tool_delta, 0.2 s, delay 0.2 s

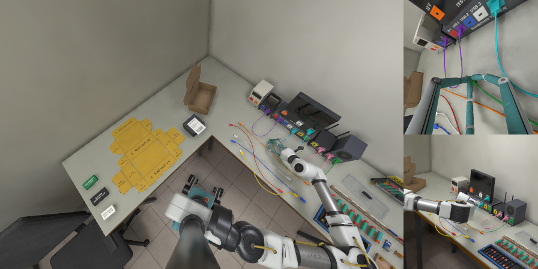R 489 903 314, -12 64 76, 10 77 -63, 4, tips 0 -5 197, 10 3 198, -10 3 198. Base. Camera 931, -1 93 37, 100 1 0

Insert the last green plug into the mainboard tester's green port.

R499486487500500500496t500504499i486495495m514495495 B500500500
